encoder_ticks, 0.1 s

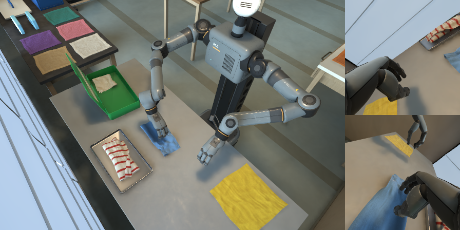R joints 71 32 -68 76 98 -56 -36, 620 44 66, -1 -1 -100, 10 100 -1, 46, tips 17 16 124, 26 78 125, 6 78 125, -15 78 121. L joints 27 93 -45 126 35 -50 76, 570 332 128, 16 2 -99, -98 -15 -16, 27, tips 17 -25 123, 25 -68 124, 6 -69 124, -14 -68 121. Torso joints 631. Base. Camera 1023 589 1106, -40 -45 -80, -77 64 3
2860,2418,1277,2910,3167,1409,1644,46,17,16,124,26,78,125,6,78,125,-15,78,121,2352,3104,1541,3480,2445,1482,2910,27,17,-25,123,25,-68,124,6,-69,124,-14,-68,121,631,0,0,2048

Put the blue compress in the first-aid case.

2850,2398,1272,2887,3159,1421,1631,46,17,15,124,26,77,125,6,78,125,-15,78,121,2352,3104,1541,3480,2446,1482,2910,26,17,-25,123,25,-69,125,6,-69,124,-15,-68,121,631,0,0,2048
